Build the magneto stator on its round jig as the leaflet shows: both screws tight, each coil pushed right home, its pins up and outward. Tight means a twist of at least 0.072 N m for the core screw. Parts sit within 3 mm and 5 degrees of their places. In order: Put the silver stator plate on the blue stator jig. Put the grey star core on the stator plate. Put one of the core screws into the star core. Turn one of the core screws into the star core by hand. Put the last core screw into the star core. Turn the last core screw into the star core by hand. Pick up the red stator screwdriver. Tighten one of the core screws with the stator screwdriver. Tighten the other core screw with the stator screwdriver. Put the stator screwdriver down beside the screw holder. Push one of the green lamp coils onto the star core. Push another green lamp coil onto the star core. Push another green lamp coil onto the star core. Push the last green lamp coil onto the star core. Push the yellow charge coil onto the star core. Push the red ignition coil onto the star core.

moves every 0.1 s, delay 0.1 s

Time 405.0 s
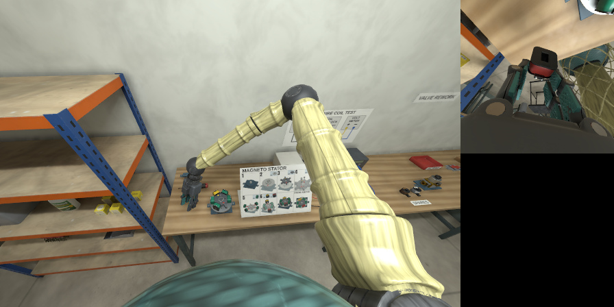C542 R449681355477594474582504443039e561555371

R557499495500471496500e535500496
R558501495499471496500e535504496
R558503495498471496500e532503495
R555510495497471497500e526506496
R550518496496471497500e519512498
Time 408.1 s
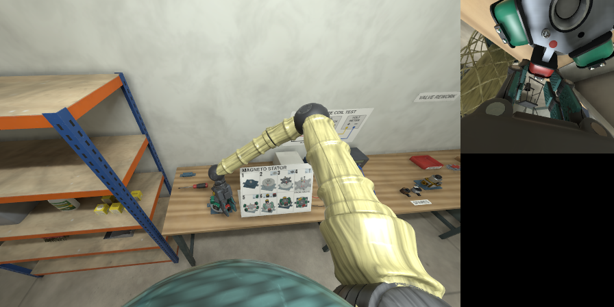C542 R496701357527588461582500557039e571571372

R494499509e496505501
R494500509
R494500508
R496499505
R498499503
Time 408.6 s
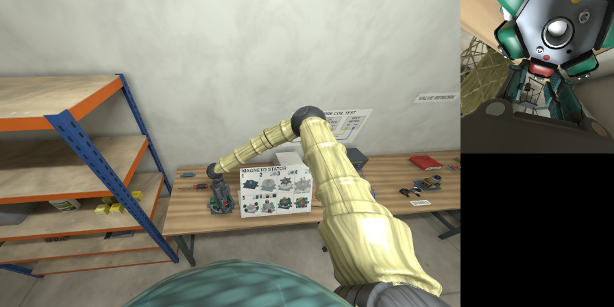C542 R493702361527588460582500557039e569574372

hold
hold
hold
R499499501501501500510
R499499501501501500507
hold
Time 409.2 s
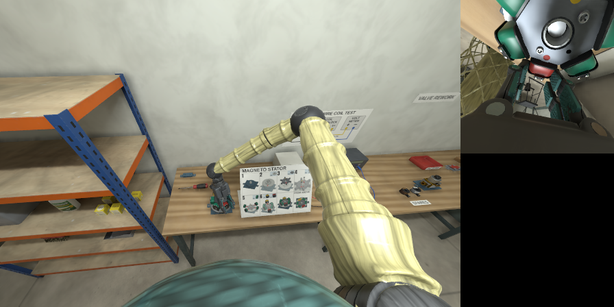C542 R493702361527588461583500556044e568574372

hold
hold
hold
R500494499
R501487499
R501475499501500501500e510482497
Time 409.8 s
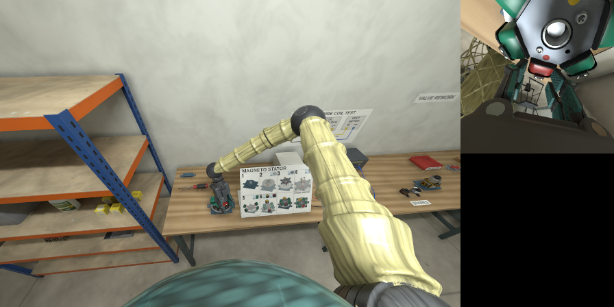C542 R493701361527588461583500556046e569573372

R501465499503501501510e515474495
R499459500509503503500e518466493
R498458502515506506521e524457489
R497457503519508509500e525455486
R496458504522509510512e527455483
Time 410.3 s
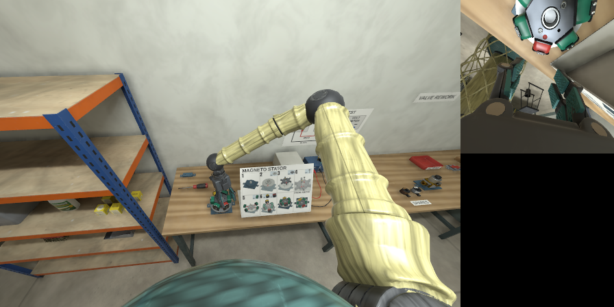C542 R493682361520594472585497552067e577556369

R494461508522510512500e524459482
R492469512522510513513e521468484
R488483517522510513500e513484491
R485501519521509514512e507504499
R487518517520509514500e507523505
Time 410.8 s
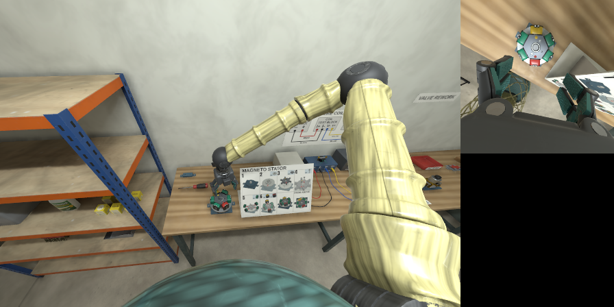C542 R489665367497599512594499534091e589538361

R491528512518508514505e510539508
R495526507513506511500e511541507
R497518504509504508500e509532505
R498510502e505518503
R499504500502500501500
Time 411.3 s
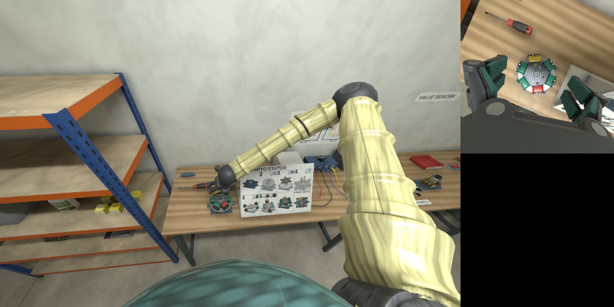C542 R485674373480589540597512523105e593553364

hold
hold
hold
hold
hold
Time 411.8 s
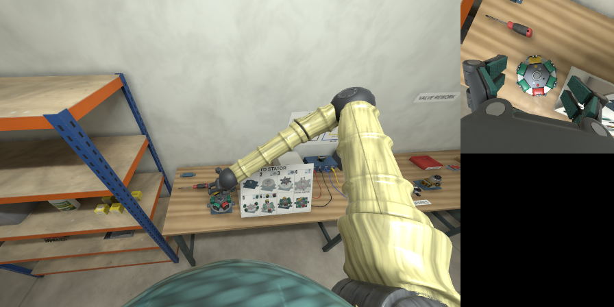C542 R485676373479589541597513523105e594555364

hold
hold
hold
hold
hold
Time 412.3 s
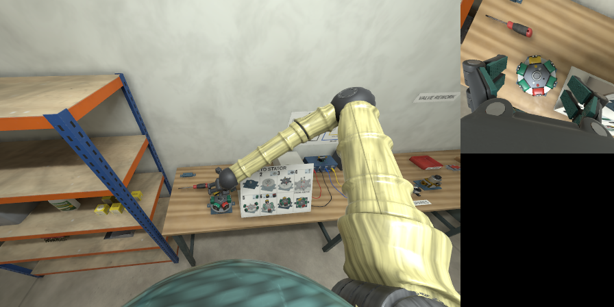C542 R485676373479589541597512523105e594555364

hold
hold
hold
hold
hold
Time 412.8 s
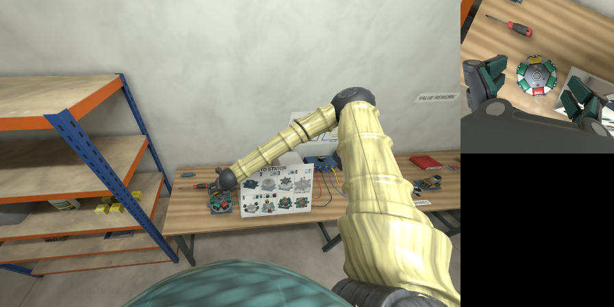C542 R485676373479589541597512523105e594555364

done
